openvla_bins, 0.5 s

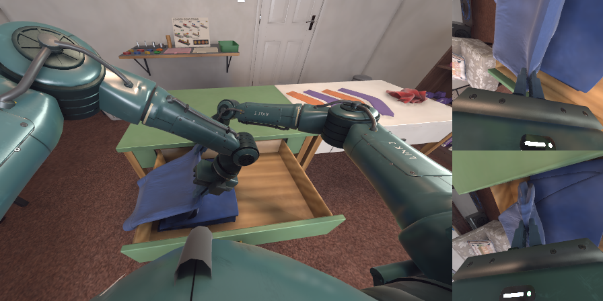R -108 6 580, -57 64 52, 81 32 49, 7. L -82 129 448, -58 63 51, 80 32 51, 7. Base. Head -9 43. Camera 553, 0 -73 -68

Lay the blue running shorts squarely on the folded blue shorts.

153 143 149 131 129 127 3 154 142 149 130 129 127 0 128 128 128 128 128
